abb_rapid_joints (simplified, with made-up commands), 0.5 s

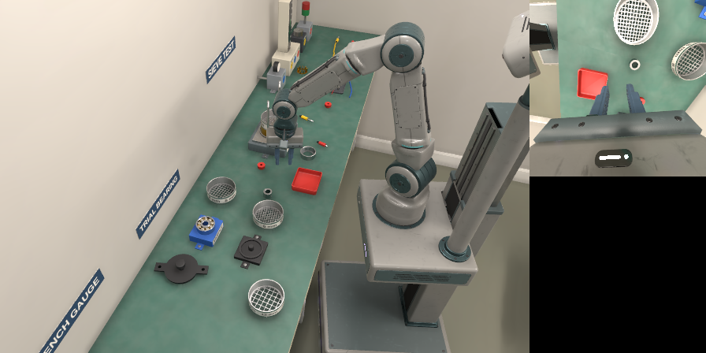R joints 40 11 26 123 -7 46 -103, 430 -109 961, 0 -1 -100, 100 6 0, 30. Torso joints 482. Base. Camera 430 909 1927, 4 -70 -71, -100 -5 -1
MoveAbsJ [40.3,11.4,26.4,123.4,-7.3,46.2,-102.6], v10, fine, tool0;
g_MoveTo 29.7;
Set_torso [481.9];
Set_base [0.0,0.0,0.0];

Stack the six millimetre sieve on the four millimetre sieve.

MoveAbsJ [27.7,17.7,29.0,129.4,-14.3,35.7,-90.0], v300, fine, tool0;
Set_base [0.2,0.0,0.0];
